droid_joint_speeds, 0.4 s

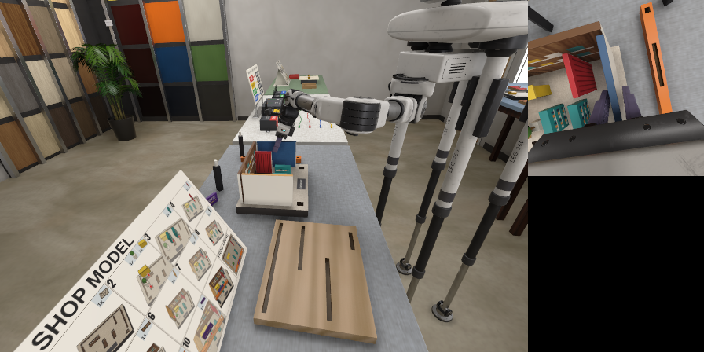R joints -38 98 90 123 102 77 -68, 685 -190 121, 34 -12 -93, -34 -94 0, 24. Torso joints 669. Base. Camera 909 786 549, -14 -86 -49, -98 19 -5

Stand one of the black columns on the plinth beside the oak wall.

[0.17, 0.19, -0.26, -0.24, -0.30, 0.18, 0.01, 0.53, 0.000, 0.000, 0.000, 0.000]
